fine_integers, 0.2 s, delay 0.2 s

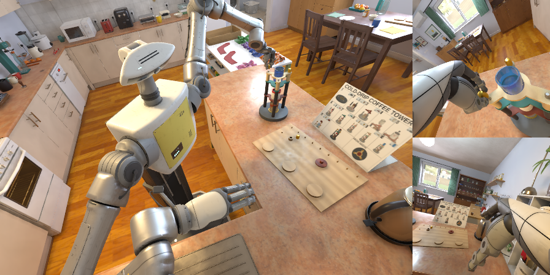R 410 -167 417, 18 61 -77, 74 43 52, 104, tips 9 -10 133, 25 112 135, 7 113 135, -11 113 131. L 283 770 344, 2 6 -100, -34 -94 -7, 10, tips 16 -37 134, 26 -64 135, 7 -64 135, -11 -46 60. Base. Camera 529 -396 927, -40 58 -71, 88 45 -13
41000,-16668,41674,-12559,-25630,-10154,10370,876,-999,13307,2489,11228,13491,652,11271,13533,-1137,11312,13133,28275,76990,34357,-30294,5283,-133,1007,1643,-3737,13358,2606,-6366,13469,703,-6363,13455,-1082,-4620,5985,0,0,0

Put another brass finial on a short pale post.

41012,-16642,41672,-12555,-25614,-10170,10370,877,-993,13308,2491,11221,13493,655,11266,13535,-1140,11305,13136,28542,77185,33199,-30541,5326,-73,0,1245,-4747,13055,2449,-5807,13302,704,-5778,13270,-1084,-4623,5977,0,0,-4
